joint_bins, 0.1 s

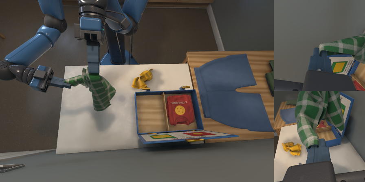R joints 23 14 94 79 -105 -81, 527 -172 379, 19 95 -25, 98 -17 10, 2. L joints -38 29 128 -29 -100 -72, 561 -21 583, 86 -6 -50, -50 -7 -86, 2. Torso joints 832. Base. Camera 751 64 947, -31 9 -95, 6 100 7

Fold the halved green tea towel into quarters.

126 127 127 127 130 132 0 125 131 125 121 127 125 0 128 128 128 128
